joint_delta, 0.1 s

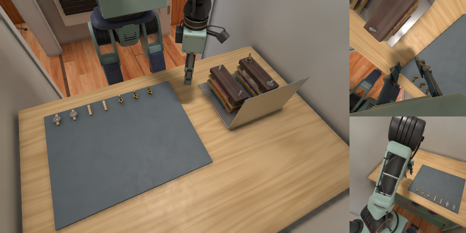R joints 17 35 35 116 -32 38 -22, 454 94 128, 0 1 -100, 88 -48 0, 50. Torso joints 411. Base. Camera 862 -169 605, -47 26 -84, 41 91 5

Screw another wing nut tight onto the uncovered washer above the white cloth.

R560494511550460469414500 B500500500
